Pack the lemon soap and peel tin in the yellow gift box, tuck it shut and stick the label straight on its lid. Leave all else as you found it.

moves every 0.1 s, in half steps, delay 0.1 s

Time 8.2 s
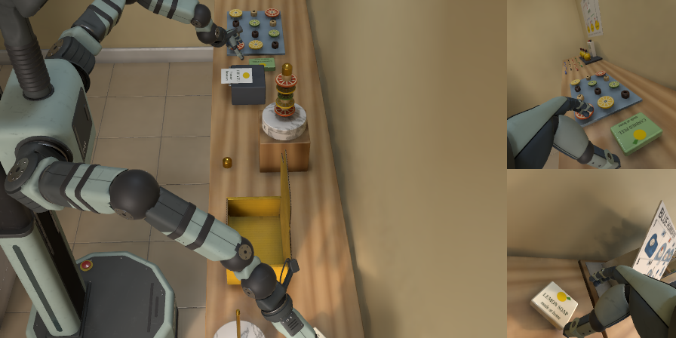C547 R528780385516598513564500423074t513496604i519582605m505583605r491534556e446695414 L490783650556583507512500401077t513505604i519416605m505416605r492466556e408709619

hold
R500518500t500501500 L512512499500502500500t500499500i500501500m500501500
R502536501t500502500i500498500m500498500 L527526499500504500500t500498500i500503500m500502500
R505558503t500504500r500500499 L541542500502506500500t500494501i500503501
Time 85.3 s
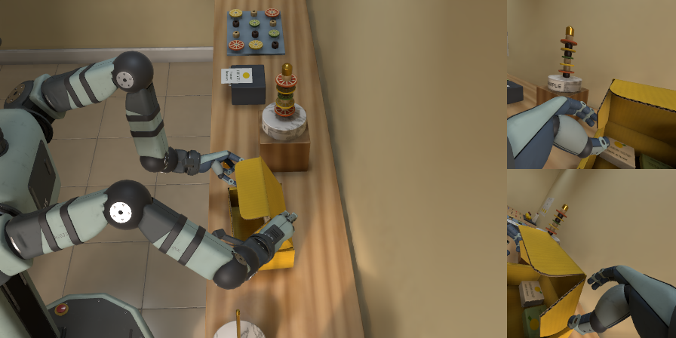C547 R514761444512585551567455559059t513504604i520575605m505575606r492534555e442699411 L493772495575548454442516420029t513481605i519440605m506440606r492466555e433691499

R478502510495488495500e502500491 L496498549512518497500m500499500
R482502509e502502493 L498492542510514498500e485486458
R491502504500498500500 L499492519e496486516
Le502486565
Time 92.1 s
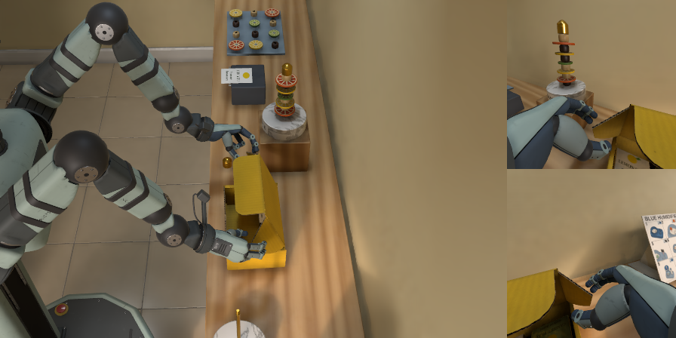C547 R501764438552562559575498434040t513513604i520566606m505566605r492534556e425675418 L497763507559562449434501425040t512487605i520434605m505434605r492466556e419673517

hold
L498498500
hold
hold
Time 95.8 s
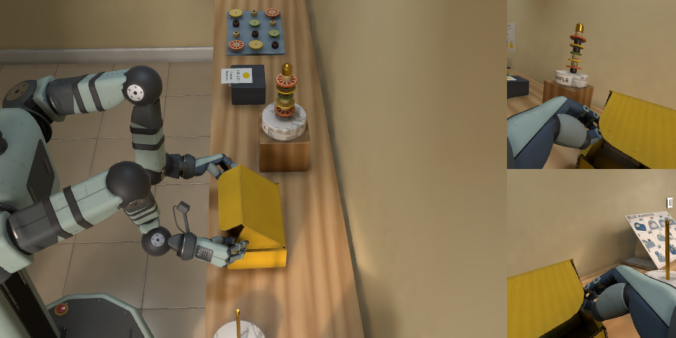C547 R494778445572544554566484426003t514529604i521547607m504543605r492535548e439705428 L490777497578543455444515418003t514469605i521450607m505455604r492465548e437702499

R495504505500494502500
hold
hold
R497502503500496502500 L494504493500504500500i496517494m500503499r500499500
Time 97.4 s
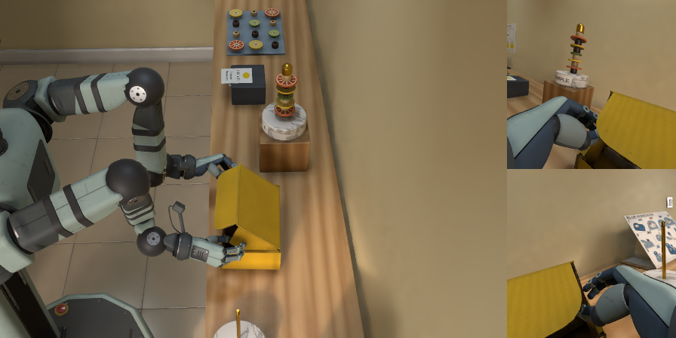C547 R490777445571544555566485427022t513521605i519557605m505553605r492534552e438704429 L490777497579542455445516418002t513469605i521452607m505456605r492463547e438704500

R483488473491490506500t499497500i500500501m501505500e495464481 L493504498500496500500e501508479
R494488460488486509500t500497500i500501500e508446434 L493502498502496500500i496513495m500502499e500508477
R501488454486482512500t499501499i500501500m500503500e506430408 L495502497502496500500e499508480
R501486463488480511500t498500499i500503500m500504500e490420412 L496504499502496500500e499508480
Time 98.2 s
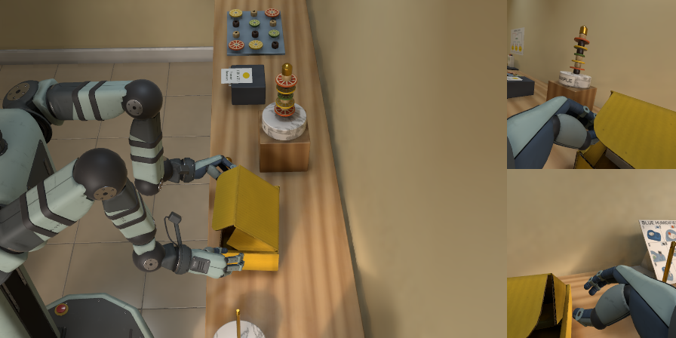C547 R489773434552561559582484445033t512515605i520561605m506561605r492534555e432682415 L490777497581542460449517415001t513469605i521454606m505458604r492463547e437706493

R506480507485476514500t500499500i500502500m500502500e473468492
R507482504485476514500t500497500i500504500m500504500e481476488 Lt498485494i496513494m500500499
R509480504487476514500t500499500i500502500
R507480504487476514500t500496500i500503500m500503500
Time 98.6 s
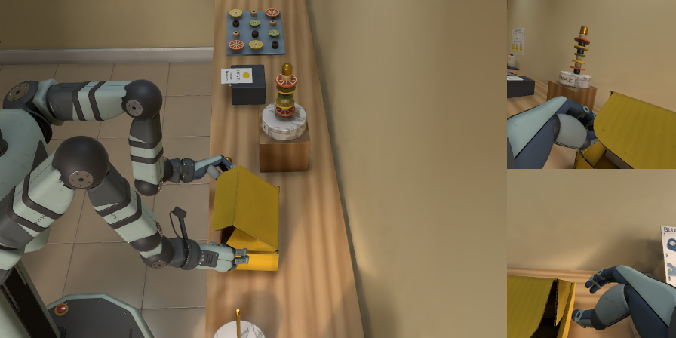C547 R490770435536572559591487461039t513513604i520564605m506565605r492534555e426675415 L490777497582542460450517415001t513469604i520454606m505457604r492463547e437706492

R507482504485478514500t500498500m500502500
R508482506484478512500t500496500i500503500m500503500
R509486510484478512500t500498500i500502500
R510488516486478512500t500496500i500503500m500503500
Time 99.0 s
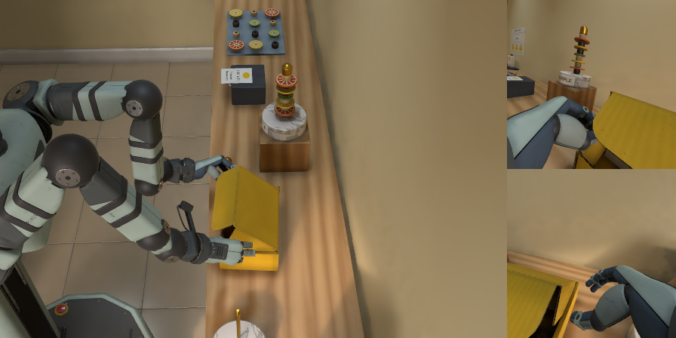C547 R492767436519581555597493477045t512510605i520567605m506568605r492534555e423671412 L490777497582541460450517415000t513468604i519454606m505457603r492463547e437706492

R509490520486480512500i500501500
R510490522486480512500t500496500i500504500m500503500
R510490524486480512500i500501500 Lt498486495m500501501
R510492522486482512500t500496500i500504500m500503500
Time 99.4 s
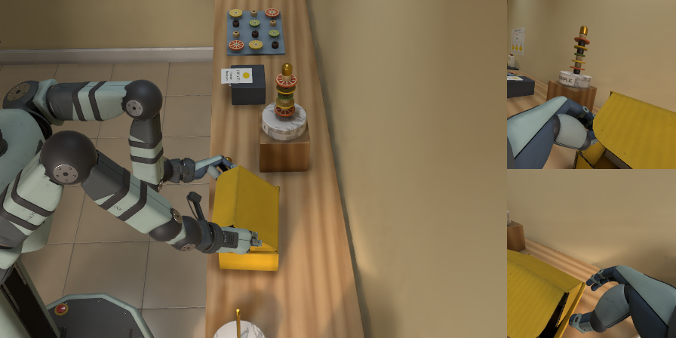C547 R494765440504588548600500492052t512506605i520570606m506571605r492534555e422670413 L490777497582542460450517415000t513468604i519454606m505457603r492463547e437706492

R509492518488484511500t500494500i500506500m500506500
R505494513492488508500t500491500i500510500m500509500
Rt500492500i500509500m500509500
R499498502t500496500
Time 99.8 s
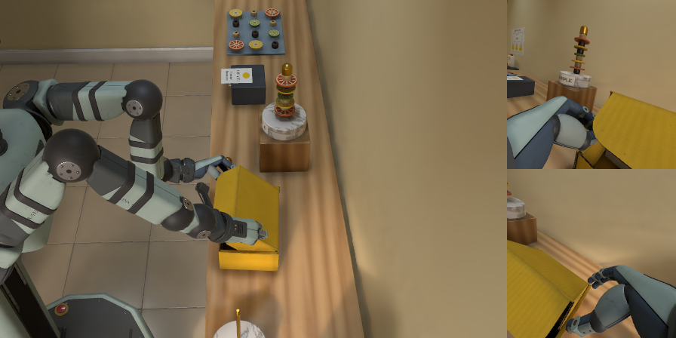C547 R495764443493591541600506502067t512499605i520578606m506578605r492534555e422671415 L490777497582542460450517415001t512469604i519454606m505457605r492463547e437706492

hold
hold
hold
R485498500500508502500t500499500i500501500
R473500500501514504500
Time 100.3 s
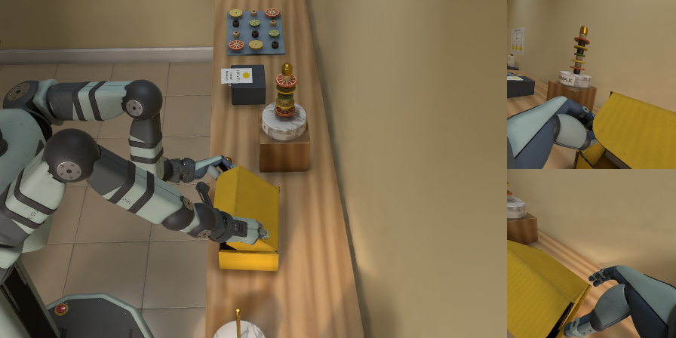C547 R495764443494591541600506501073t512497605i520582606m506582605r492534555e422671415 L490777497582542460450517415001t512469604i519454606m505457605r492463547e437706492

R471498509501514504500
R478498520499512502500e487492516
R489500532e496498507
R495500538t501501500i500499500e504504499
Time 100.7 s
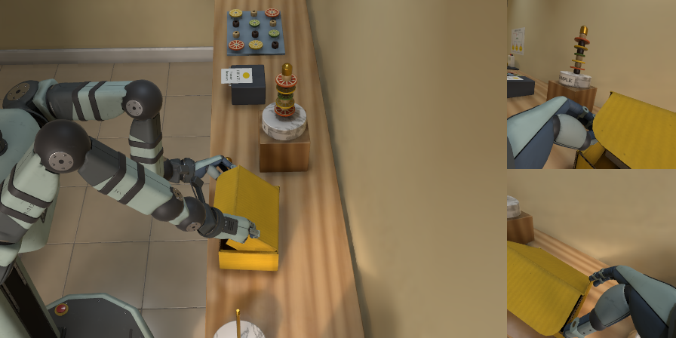C547 R490764445495591542599509492075t512495605i520583606m506582605r492534555e419668418 L490777497582542460450517415001t512469604i519454606m505457605r492463547e437706492

R497504530501500496500t501503501m500498500e508506498
R496506517500500492500t501508501i499497500m499496500r500500498e506506500
R496510507499500488500t500502500i500498500m500498500r500500501e506506500
R495510503499500486500t500501500i500499500m500499500r500500501e508506498
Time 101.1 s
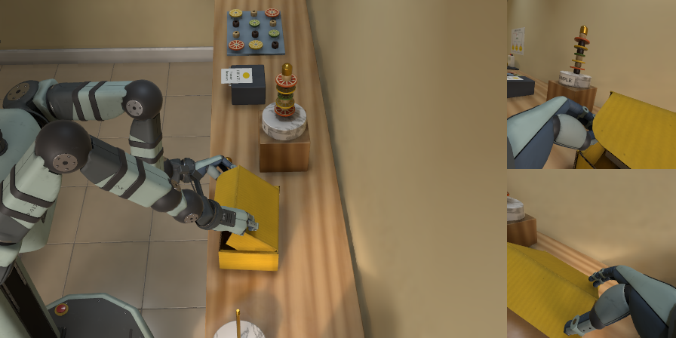C547 R490765451499591542600505492068t513500605i520581606m505580605r492534554e419669418 L490777497582542460450517415001t512469604i519454606m505457605r492463547e437706492

R496510501499500486500t500505500i500497500m500497500r500500499e510506498 L496500501
R494510500497500486500t500497499i500499500m500499500r500499500e510506498 Lt497486494
Rt500502500i500499500m500497500
Rt499503500i500499500m499496500r500500499
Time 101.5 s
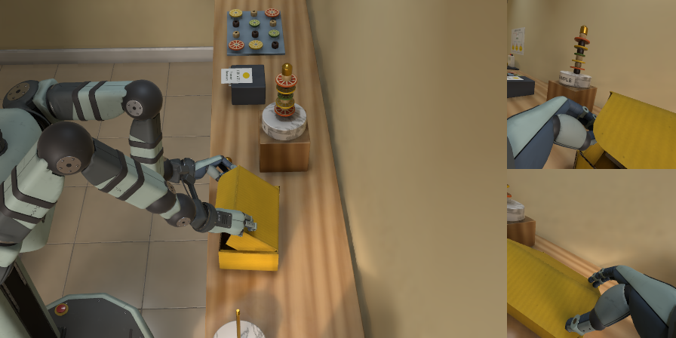C547 R490767451508591541600495492066t513500605i520579606m506579605r492534555e420669418 L490777497582542460450517415001t512469604i519454606m505457605r492463547e437706492

Rt500506500i500497500m499495500
Rr500500498
Rr500500498
Rr500500498
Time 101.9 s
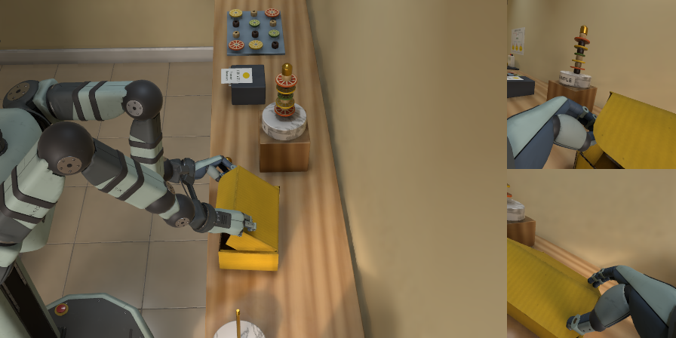C547 R490767451508591540600495492061t513504605i520576606m506578605r492534553e420669418 L490777497582542460450517415001t511469604i518454606m505457605r492463547e437706492

Rt499501500i500501500m499496500r500500498 Lt498488496i499510496
Rt499499500m499497500r500501498 Lt499495499i500504499
Rt499498500i500502500m499498500 Lt500501500i500499500m500499500e497496488
Rt500497500i500502500r500501500
Rr500500501 L498498499t500500499m500498500
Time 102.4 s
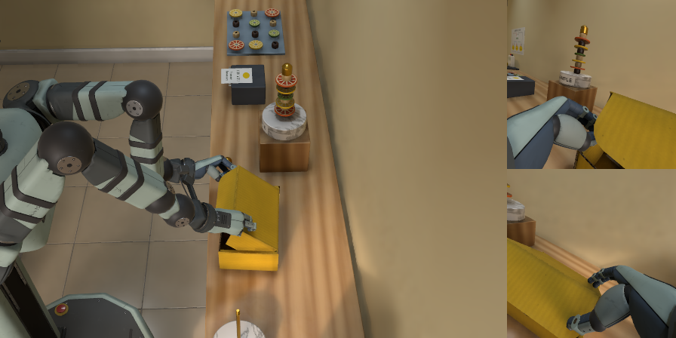C547 R490767451508591540600495492062t513503605i520577606m506578605r492534550e420669418 L490777497581542460450517415003t512471605i519454606m505457605r492463547e437706492

Rt500498500m500499500r500500502 Lt500500499i499499499m500498500
Ri500501500 Lt499502500i499497500m500497500
Rt500501500m500498500 L488496501502506501500t500506500i500492500m500492501r500501502
Rt500503500i500499500m499497500 L480494503503514505500t500507500i501492500m500491500r500501504
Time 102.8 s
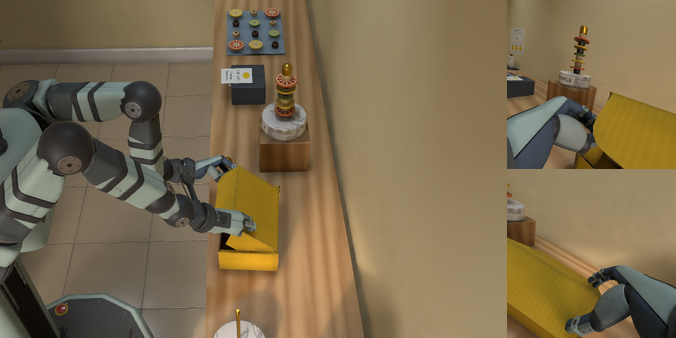C547 R490767451508591540600495492066t513500605i520579606m506579605r492535552e420669418 L490777497581542460449517415006t512472604i518452605m505455605r492463547e437706491

Rt500506500i500497500m499496500r500500499 L474494504506520509500t501504500i501495500m500493500r500501504
Rr500500498 L472494505507522511500t501500500i501498500m500496500r500501505e483446513
Rt500502500i500499500 L478496503504514507500i501500500r500501504e490452533
Rt500499500i500501500m500497500 L488496501500506502500r500501504e499472562
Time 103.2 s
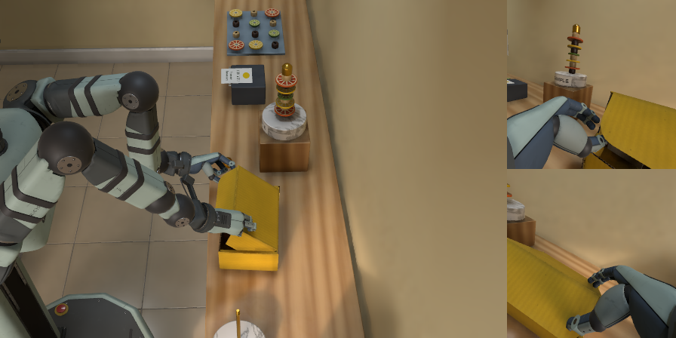C547 R490767451508591540600495492062t513503605i520577606m506579605r492535551e420669418 L486777498573548452438517423019t512477604i519445605m505446605r492465552e435699493

Rt500501500i500499500m500495500 Lr500501502e502486576
Rt499500500r500500501 L496500499e500490572
Ri500499500 L495498497e496492565
Rm499497501r500500502 Le493494555
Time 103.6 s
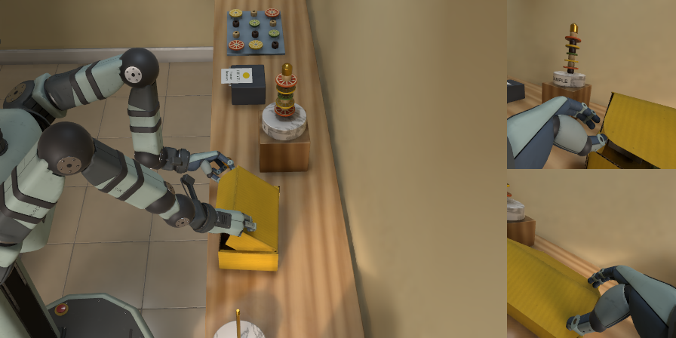C547 R490767451508591540600495492061t513503605i520576606m506577605r492535551e420669418 L485777498572549450437516424018t512476604i520445605m505446605r492466555e435695509

Le493496545
Rt499500500i500501500r500499502 Le491496539
Le492496533
Le491496529
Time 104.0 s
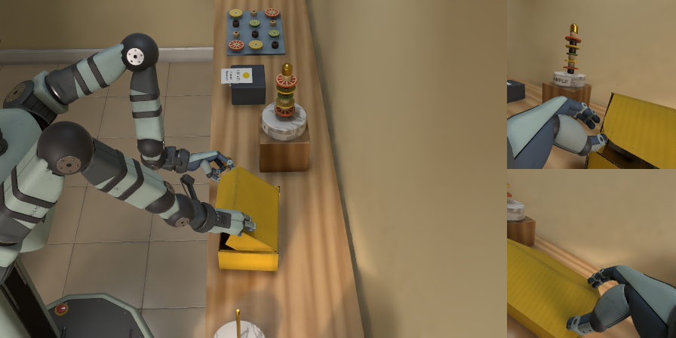C547 R490767451508591540600495492062t513503605i520576606m506577605r492534553e420669418 L485777498572549450437516424018t512476604i520445605m505446605r492466555e433694521

Rr500500501 L498498499e492496525
Le493498522
Le495500520
Le495504520
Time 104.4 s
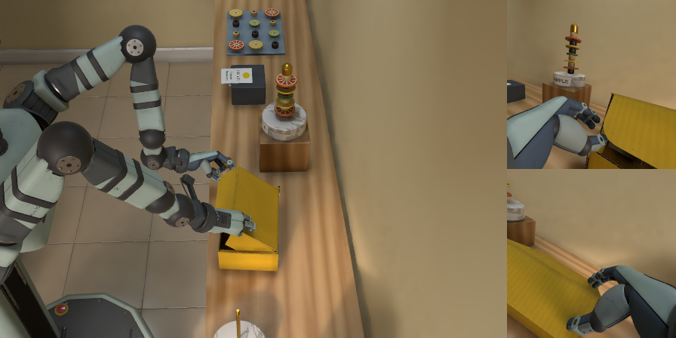C547 R490767451508591540600495492062t512502605i520577606m505577605r492534554e420669418 L485777498572549450437516424018t512476604i520445605m505446605r492466555e431694529

hold
Le496508517
L498498499500504502500t500502500i500498500m500498500e497500505
L495498514506512507500
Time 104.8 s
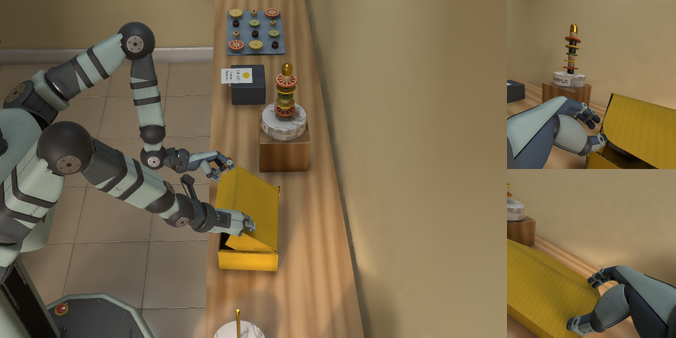C547 R490767451508591540600495492062t512502605i520577606m505577605r492534554e420669418 L485777498571549450436516425018t513476604i520445605m505446605r492466555e429695533

L497492530511520510500t500502500i500498500m500498500e507436364
Rt501500500 L501484539515524511500t500503500i500497500m500496500e505454356
L506478540516524513500t500502500i500498500m500498500e500484409
L507478529513524511500t500505500i500495500m500495500e495488462
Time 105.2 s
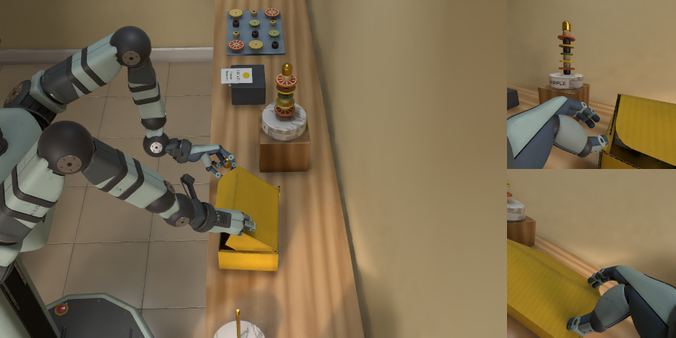C547 R489767451508591540600495492062t512502605i520577606m506577605r492534554e420669418 L484776503562557446427517434023t512478604i520443605m505443605r492466555e430687513

L507478519513522511500t500502500i500498500m500499500
L506482509513522511500t500505500i500496500m500496500
L509480502513522511500t500502500i500499500m500499500
L508482498511520512500t500505500i500496500m500495500
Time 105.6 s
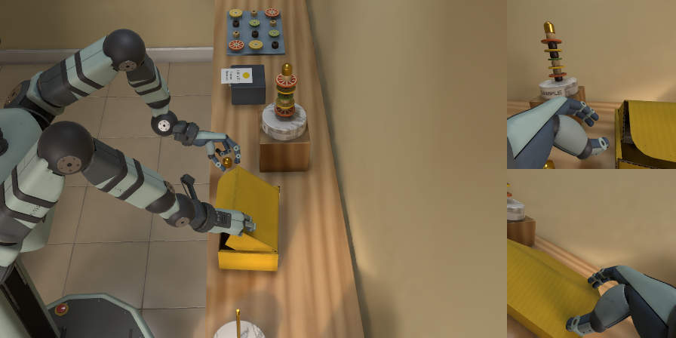C547 R490767451508591540600495492063t513502605i520577606m505577605r492534554e420669418 L486772507547568443415516449030t512482604i520439605m505440605r492466555e428683507

L510480498511520512500t500501500i500499500m500498500
L508482498513520511500t500504500i500496500m500495500
L508480498513522509500t501501500i500498500m500499500
L509482496513522509500t501505500i500495500m500496500
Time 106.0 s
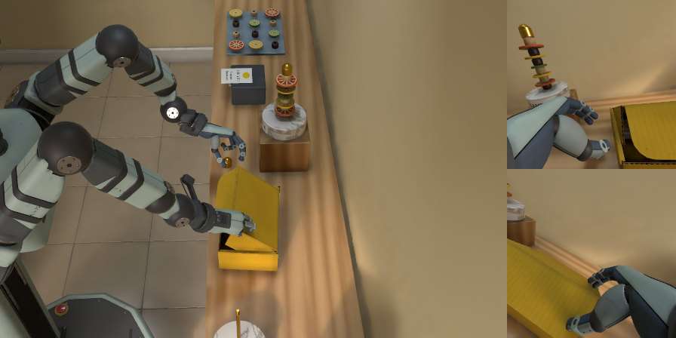C547 R490767451508591540600495492063t513502605i520577606m505577605r492534554e420669418 L487768507532576444408512463037t512485604i520436605m505436605r492466555e426679505

L509482494513520511500t500502500i500499500m500499500
L508486490513520511500t500505500i500496500m500496500
L507488486513520509500t500501500i500499500m500499500
L508490484511518510500t500504500i500495500m500496500
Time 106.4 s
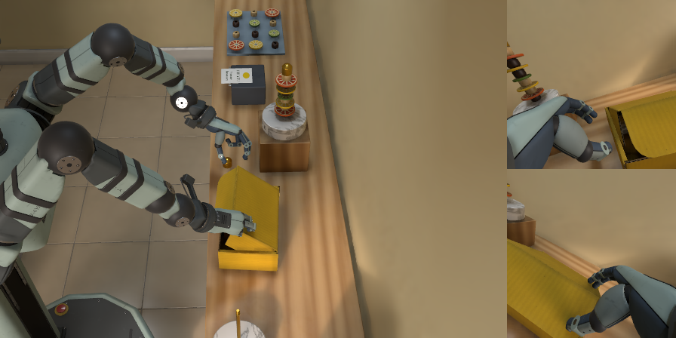C547 R489767451508591540600495492063t513502605i520577606m505577605r492534554e420669418 L489765506517583447403507479044t513489604i520433605m505433605r492466555e424677503

L507492480511518510500t500501500i500499500m500499500
L507492478511518510500t500505500i500496500m500495500
L507494478511518510500t500502500i500499500m500499500
L507494478511518510500t500505500i500496500m500496500
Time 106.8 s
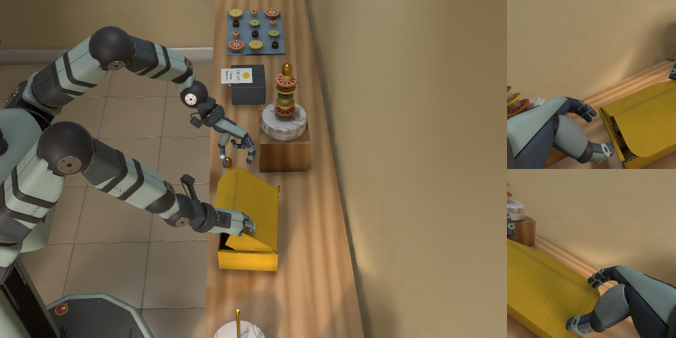C547 R490767451508591540600495492063t513502605i520577606m505577605r492534554e420669418 L491764502504588453400501492050t513492604i520430605m505430605r492466555e424677500

L504494483510516508500t500507500i500493500m500494500
L501496489t500510500i500490500m500490500
Li500492500
Lm500495500
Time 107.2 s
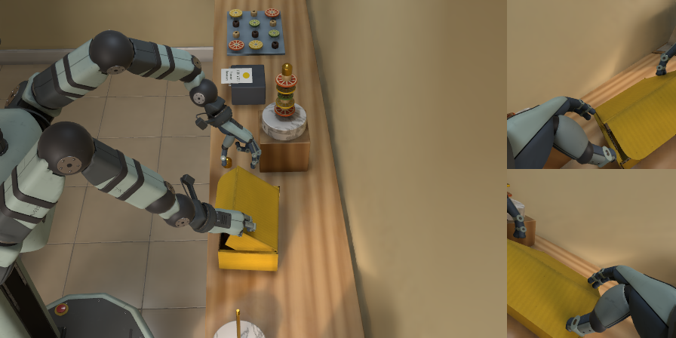C547 R490767451508591540600495492063t513502605i520577606m505577605r492534554e420669418 L492763499495591458400496502064t512499605i520422606m505423605r492466555e424678498

hold
L497498497
L497498486
L494498475500500502500
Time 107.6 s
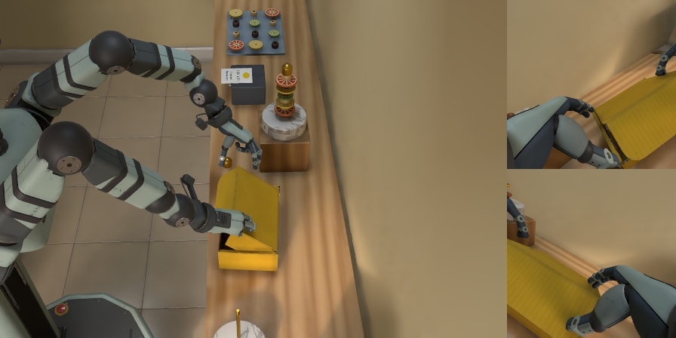C547 R490767451508591540600495492063t513502605i520577606m505577605r492534554e420669418 L492763499495591458400496502074t512504604i520418606m505418605r492466555e424678498

L494500467e494494491
L493500465t500498500i500501500m500501500e492490500
L493504473500500494500t500496501m500502500e495492503
L494508485499500488500t500490501i500504501m500505500r500500499e499498504
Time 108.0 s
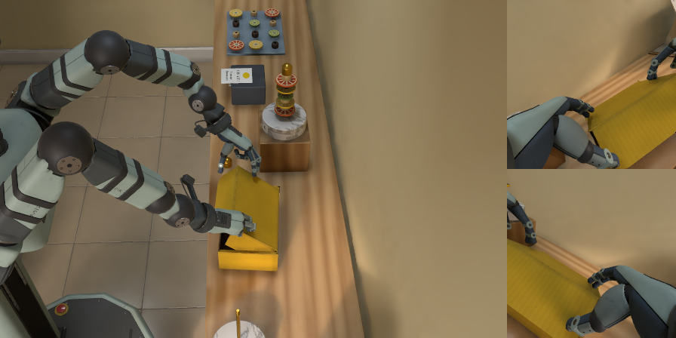C547 R490767451508591540600495492063t513502605i520577606m505577605r492534554e420669418 L491764492494591458400495502072t512503604i520418606m505418605r492466555e422676496

L495510495500500485500t500498500i500502500m500503500r500500501e502500510
R498502500500500498500 L496512499500500484500t500498500r500500501e504502516
R498508500499502488500m500498500r500500501e513510495 L496512499499500480500t500489500i500506500m500506500r500500499e506500523
R496514499500502477500t499500500i500499500m500501500e519516493 L494512500498500476500t500500499i500500499m500503500r500499500e508504531
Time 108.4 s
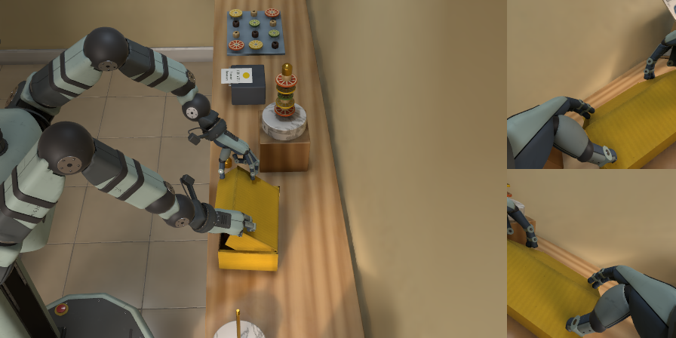C547 R490767451510591540599493492063t513501605i520577606m505576605r492534554e420669418 L491766491505591458400506502064t512498605i520421606m505422605r492466556e422675497

R495520497500502467500t500506500m500498500e527524500 L494514500498500468500t500499499i500503499m500503500r499500500e514512532
R495522497499502461500t500508500i500498500m500496499r500500499e533534502 L494518500497500462500t500499500i500501500m500503500r500500501
R498522499498500459500i500498500e539542500 L496520499494500460500t500496501m500503500r500500499
R498520499500500461500t499506500i500497500m500494500r500500498e544550495 L498518500494500460500t500492500i500504501m500506500r500500498
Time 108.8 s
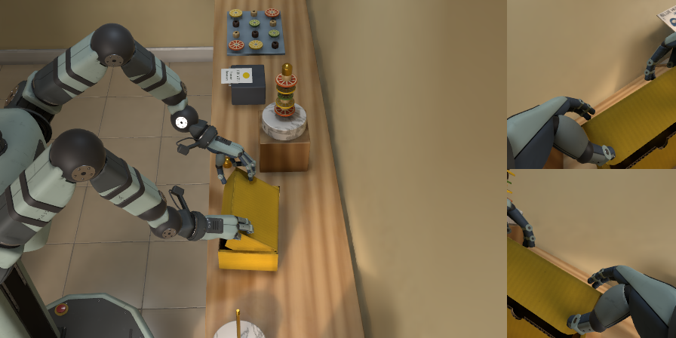C547 R490771451531586540595470491057t514506605i520575606m506575605r492534554e424673417 L491769491526586457405530502057t513494605i520424605m505425605r491466555e424677503

R500518498500500461500t499505500i500496500m499494500e544556501 L498516500493500463500t500494500i500504500
R500516498501500463500t498505500i500496500e542560504 L498514500493500465500t500495500r500500498
R500514498502498468500t498506500i500496500m499495500e540560494 L498512500492500469500t500496499i500504499m500504499r500500498
R498512499504498474500t499506500i500497500m500495500e536554487 L498510500494500475500t500495499i500504499m500505499e525568549
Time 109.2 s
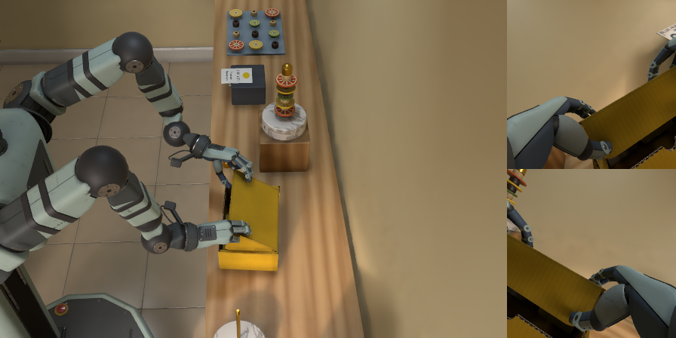C547 R490774450552575541584447491049t513510605i520571606m505571605r492534553e433684418 L491772491547575454416554501046t513488605i520428606m505430605r491466553e432689513

R500506498502500485500i500497500m500495500e522534488 L500506500i500504500m500505500
R500502498500500494500t499505500i500497500m500495500 Lt500495499i500504500m500506500
Rt499505499i500497499m500494499 L498498499500502498500i500504500
Rt499505499i500497499r500501499 Lt500495500i500504500m500505500
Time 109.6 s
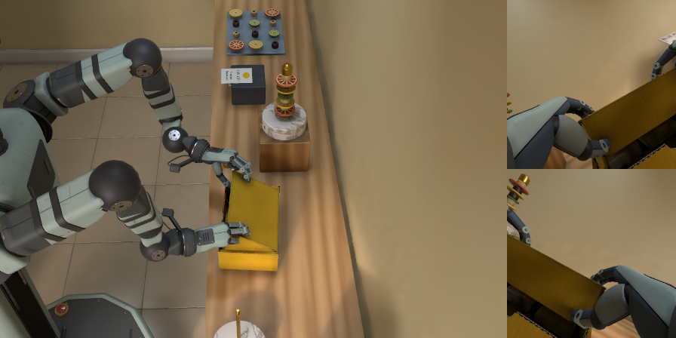C547 R490775450558570542579439491042t513513605i520567606m506568605r492534553e437690415 L492773491553570452420561500038t513484604i520433605m505434605r491466552e435698519

Rt499506499i500497500m500494500 Lt500495500i500503500m500506499r500499498
Rt500507499i500497500m499494500r500500498 Lt500497500
Rt500505500r500500498
Rt500503500i500499500m500496500r500500498 Lt500499500m500504500
